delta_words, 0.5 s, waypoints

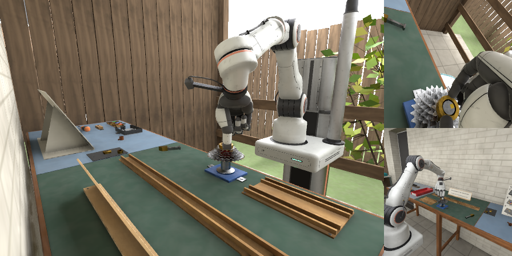R 105 211 649, 0 100 0, 18 0 98, 21, tips 21 38 154, 24 96 157, 9 64 89, -15 61 80, -31 60 72. Base. Camera 302, 0 22 98, 100 2 0

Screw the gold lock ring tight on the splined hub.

R right 0 cw 1 open 3t500497500i500503500m500500500r501500499l501500500 B500500500
